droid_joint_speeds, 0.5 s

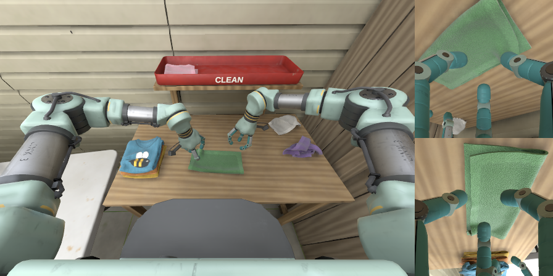R joints 93 31 -112 84 -95 76 54, 541 -150 114, -8 20 -98, -87 46 16, 45, tips 0 -30 147, 26 15 146, -26 16 146. L joints 89 27 -105 107 -121 74 136, 488 51 116, 12 -21 -97, 27 95 -17, 45, tips 0 30 146, 26 -15 147, -26 -15 147. Torso joints 367. Base. Head 0 48. Camera 106 0 639, 67 0 -75, 0 -100 0

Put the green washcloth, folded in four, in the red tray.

[-0.02, -0.27, -0.03, -0.14, -0.05, 0.03, -0.10, 0.69, 0.000, 0.000, 0.000, 0.000, 0.000, 0.000, 0.000, 0.000, 0.000, 0.00, -0.27, -0.05, -0.05, -0.06, 0.10, 0.03, 0.69, 0.000, 0.000, 0.000, 0.000, 0.000, 0.000, 0.000, 0.000, 0.000, 0.000, 0.000, 0.000, 0.000, 0.00, 0.00]
